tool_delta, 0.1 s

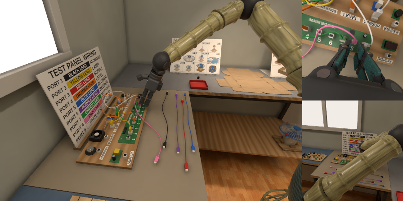R -32 415 691, -35 94 4, 14 1 99, 18. Camera 462, 0 51 86, 100 0 0

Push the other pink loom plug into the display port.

R494498465503495509500
